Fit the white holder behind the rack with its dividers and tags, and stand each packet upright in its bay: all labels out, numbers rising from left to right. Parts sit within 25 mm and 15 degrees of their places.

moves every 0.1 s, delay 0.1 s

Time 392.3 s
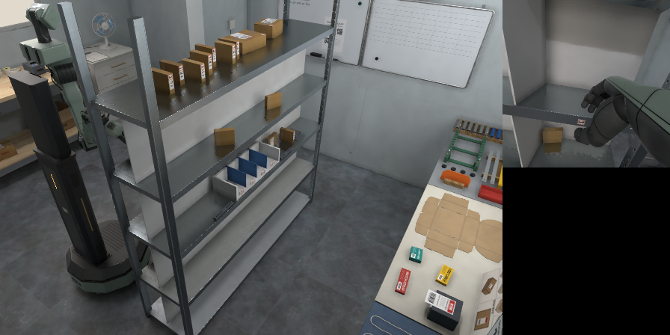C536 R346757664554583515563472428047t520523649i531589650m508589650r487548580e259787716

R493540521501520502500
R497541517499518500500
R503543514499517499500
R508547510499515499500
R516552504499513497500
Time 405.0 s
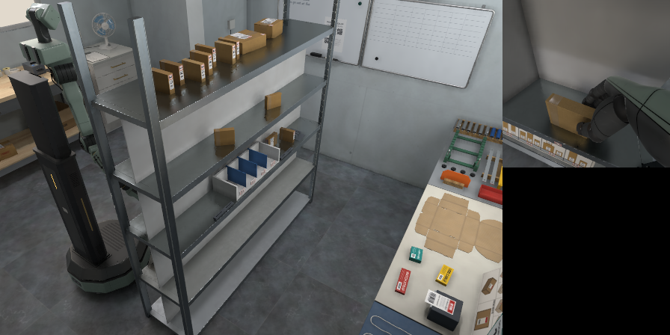C536 R360841644524590535583500444022t520535648i531576650m508576650r487551567e267782704

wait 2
Rt501509498i499495499m500495499
Rt499500500i500499500m500499500
Rt500499500i500501500m500501500
hold
Rt500500499i500501500m500501500
Rt500499500i500501500m500501500
Rt500495500i500505500m500505500r500500501
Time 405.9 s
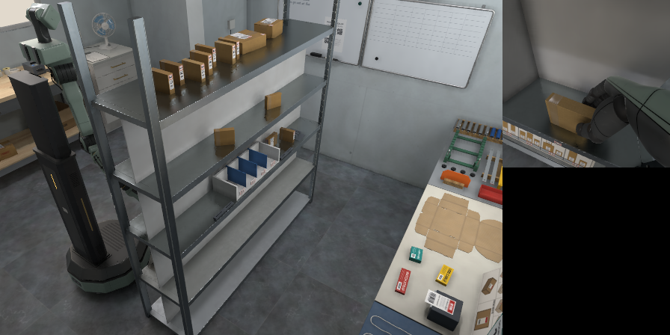C536 R360841644524591535583500444026t520533648i531578650m509578650r487551567e267782704

Rt500491500i500508499m500510499r500498506
Rt500491500i500509500m499510500r500497508
Rr500498508
Rm500502500r500499506
hold
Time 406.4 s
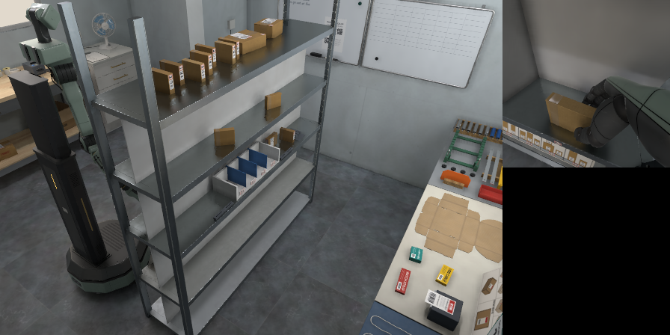C536 R360841644524591535583500444046t520523648i531589650m508589650r487549576e267782704

Rr500500502
hold
R501499501497500502500r500500501
R502498503493500505500
R503498505490500507500
R504498506488500508500
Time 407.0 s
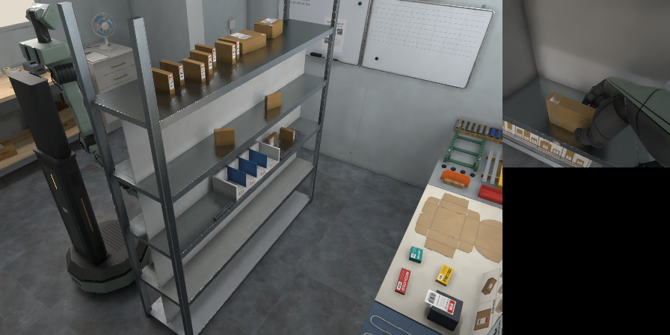C536 R360841644520593531583500444047t520523648i531589650m508589650r487548580e267783706

R504497506487500509500
R504497506487500509500
R504498505488500508500
R504498505488500508500
R504498506487500509500
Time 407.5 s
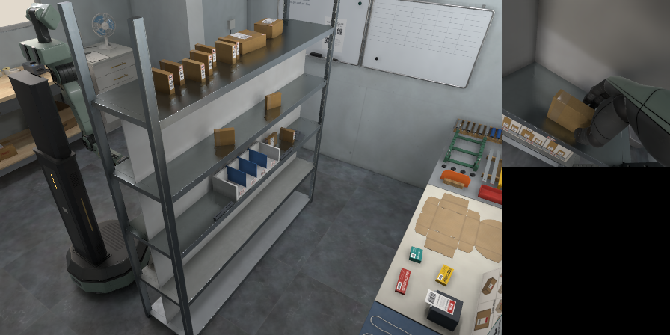C536 R362840646505600508583501444047t520523648i531589650m508589650r487548580e268784712

R504499506487500509500
R504499506487500509500
R503500506488500509500
R503500506488500509500
R504500505487500509500
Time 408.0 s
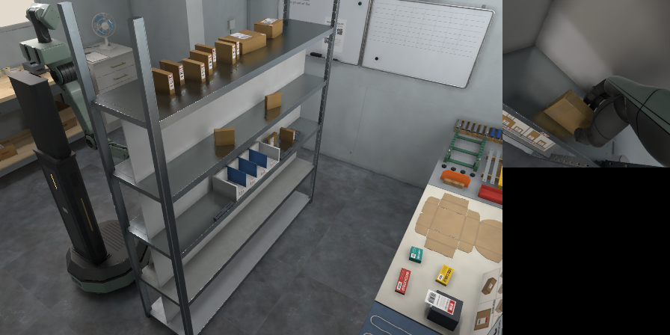C536 R363839648488598484582501443047t520523648i531589650m508589650r487548580e270784717

R504500505487500508500
R504500506488500508500
R504500506488500509500
R504500505487500509500
R503502505487500509500
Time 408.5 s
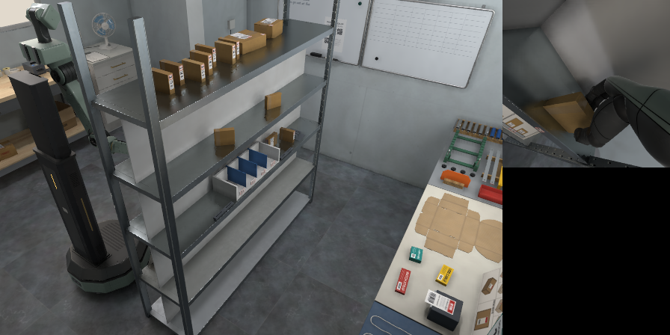C536 R365839650472588462582501443047t520523648i531589650m508589650r487548580e275784721

R503502506488500509500
R504501506488500508500
R504501505488500508500
R503503505488500509500
R503502505487500509500
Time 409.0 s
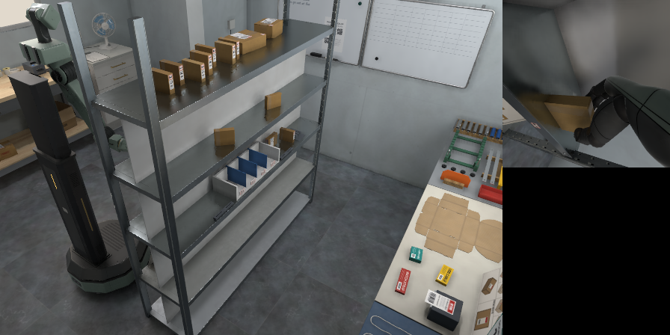C536 R366839652459571443582500442047t520523648i531589650m508589650r487548580e281782723

R503502505487500509500
R503502505488500509500
R503503504489500508500
R502503504489500507500
R502502504490500507500
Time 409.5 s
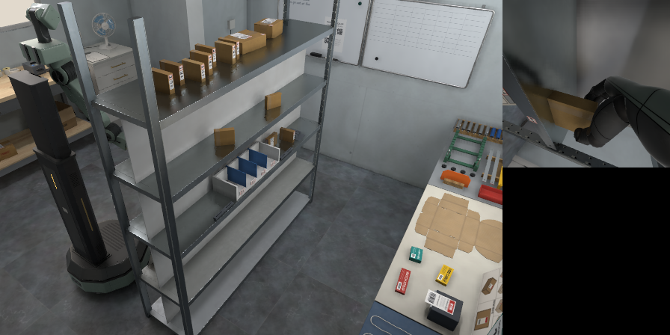C536 R367839654449547428581500442047t520523648i531589650m508589650r487548580e292777725

R502501503493500505500
R502501502496500503500
hold
hold
R499500500500500500500
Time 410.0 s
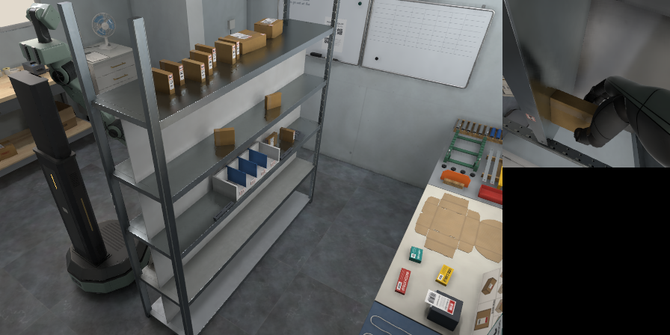C536 R368839655446534423581500442047t520523648i531589650m508589650r487548580e300772726

hold
hold
Rt500503500i499496500m500497500
Rt500507500i499492500m500493500
Rt500510500i500490500m500490500
Rt500511500m500489500
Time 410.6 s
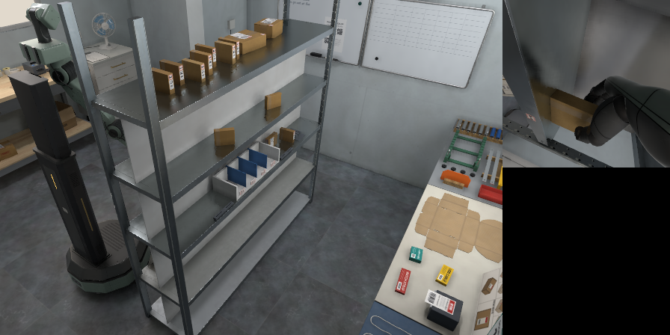C536 R368840655446534423581500442037t520528648i530583650m508584650r487548580e300772726

Rt500509500i500494500m500495500
Rt500503500i500495500m500496500
Rt500501499i500497499m500498499
Rt501508497i499495498m499494498r500500497
Rt501516495i499493497m499493496r500500496
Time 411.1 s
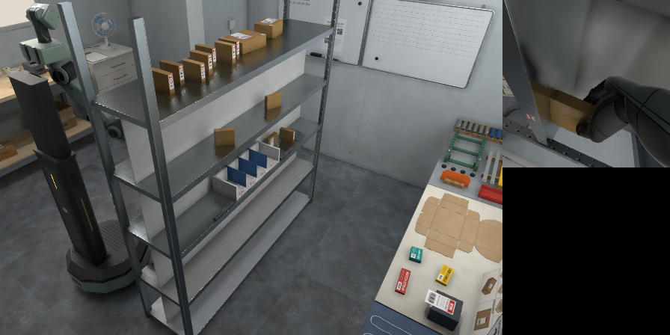C536 R368840655446534423581500442024t520533649i531576650m509577650r487548580e300772726

Rt501517495m499493497
Rt501517496i499492498m500492497r500500497
Rr500500497
R499496501r500500497
R496488502r500501497
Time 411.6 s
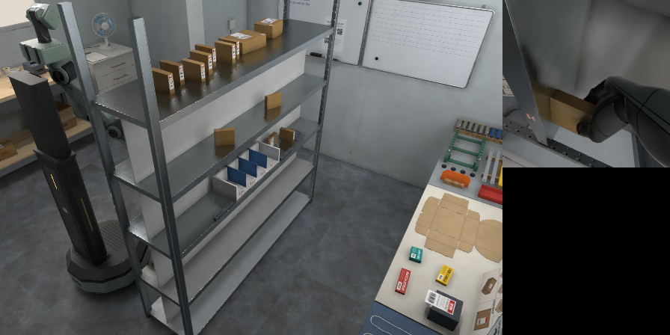C536 R368839655446534423581500442022t520535648i531576650m508576649r487548574e300772726

R491483506r500501497
R484481510
R480481513r500501497
R481483513501500500500
R483483511502500500500
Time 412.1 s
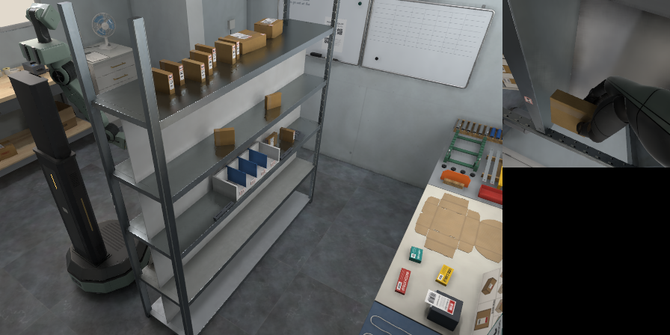C536 R361830660446535424582500442022t520535648i531576650m509576650r487550569e286780729

R484481509505499499500r500502499
R485479509508499498500
R484476508509499497500
R484472508509498497500
R485469507509498497500
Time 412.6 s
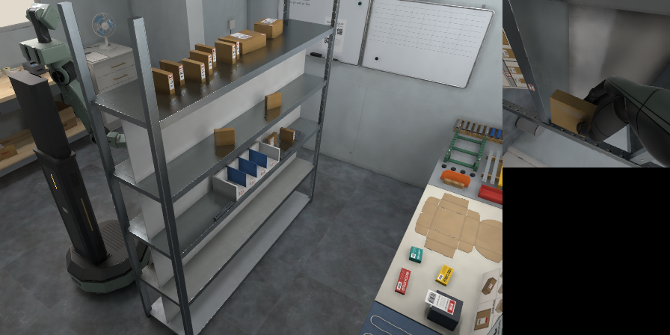C536 R352819665450548428584504445022t520535648i531576650m509576650r487552568e270786731

R485466506509498496500
R485462505510497496500
R485457504510496495500
R485453502511495494500
R486449500512494493500
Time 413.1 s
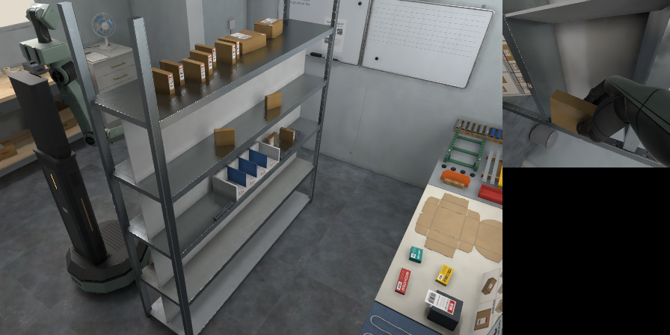C536 R344799669461565435588506453022t520535648i531576650m509576650r487552568e260788731

R488444497512492492500
R491441492512490490500
R493441488512489489500
R496446486511489488500
R500451485509488488500
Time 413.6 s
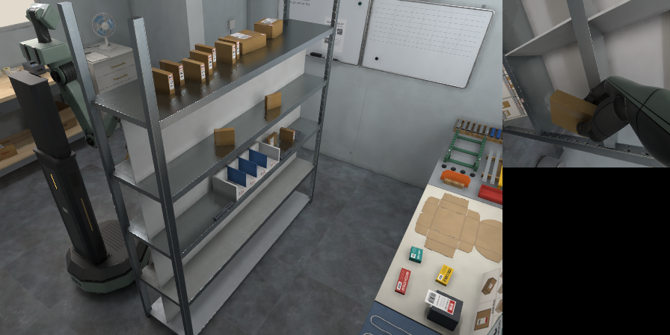C536 R339769666487584447596497472022t520535648i531576650m509576650r487552568e266787725

R501454485508488488500
R503456487508488488500
R504457488507488488500
R505456491506487487500
R507454496506485486500
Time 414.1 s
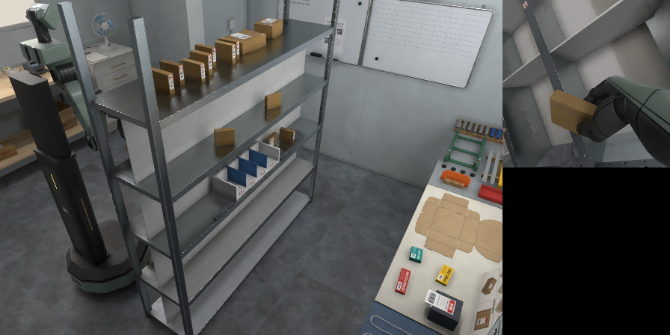C536 R342745661519590460597477494022t520535648i531576650m509576650r487552568e277779705

R508453500506484486500
R509450509506484485500
R510448519505483485500
R510448527502484487500
R509450533501485488500
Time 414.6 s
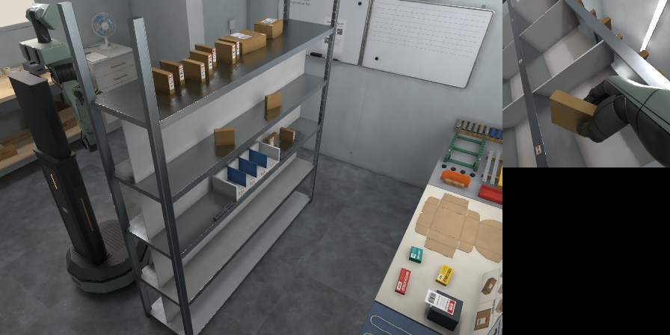C536 R348717667552583478585452520022t520535648i531576650m509576650r487552568e281768685

R508450535499487490500
R506449533497488491500
R503447529494488492500
R500445524491489494500
R498444516489491495500
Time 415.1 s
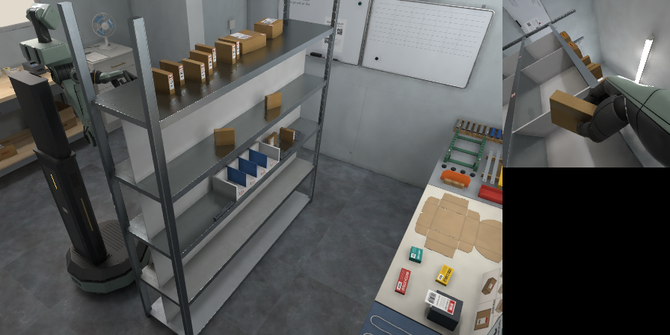C536 R351689685569571485569442544022t520535648i531576650m509576650r487552568e294752673

R496445508488493495500
R493447499487495496500
R491447492486496497500
R490447485484496498500
R490447478482497498500
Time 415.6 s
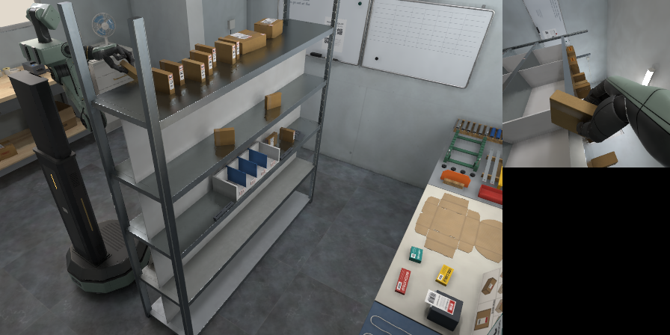C536 R348659686575562476559453565022t520535648i531576650m509576650r487552568e303720658

R491448472481498498500
R493451467481498498500
R497457461481499499500
R502464455480500499500
R509475451481500498500
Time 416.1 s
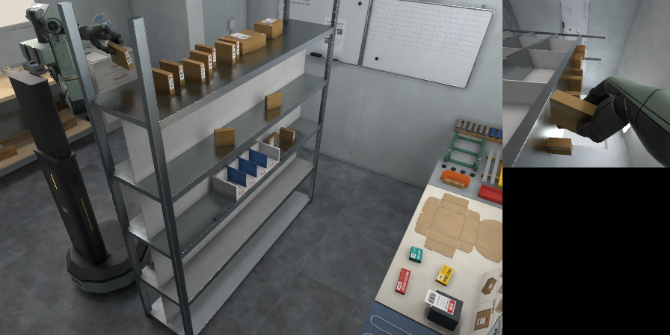C536 R345632667577549459556479580022t520535648i531576650m509576650r487552568e296691647

R518490449483501498500
R526507452486501499500
R532520459491501499500
R531526469494501499500
R523523481
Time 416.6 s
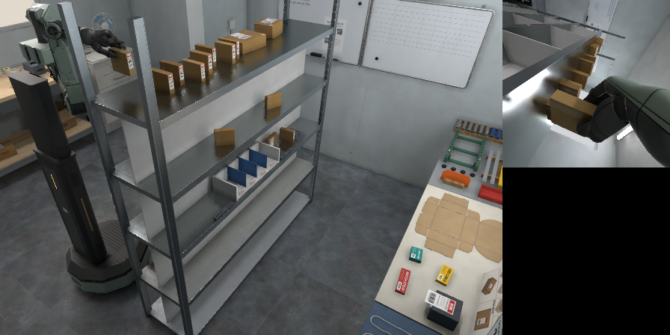C536 R357632641578536449555498583022t520535648i531576650m509576650r487552568e295691646

R513515491
R504506497
R500502500
hold
hold
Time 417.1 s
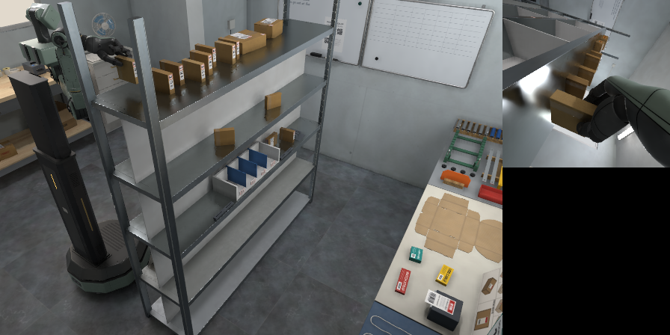C536 R362637637578535448556500583022t520535648i531576650m509576650r487552568e297698648

hold
R506505496
R512509492500501501500t502516495
R517513489
R519516488499500501500
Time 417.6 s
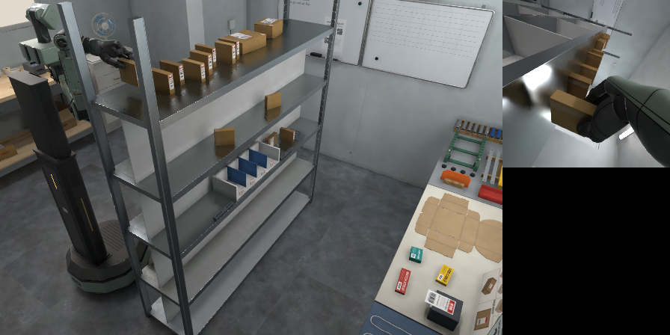C536 R366640634577535447556500583022t520535648i531576650m509576650r487552568e298699649

R514516491
R507513495500500500500
R502511499
R499509501
hold
